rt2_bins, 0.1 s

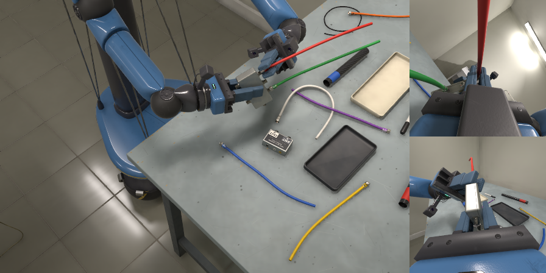R 562 -128 173, 60 80 -7, 80 -59 12, 24. L 574 -106 225, 21 -94 26, -70 4 72, 10. Base. Camera 876 -720 932, -35 44 -83, 79 61 -1

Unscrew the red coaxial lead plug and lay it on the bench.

0 128 128 128 128 128 128 253 128 128 129 136 141 135 254 128 128 128
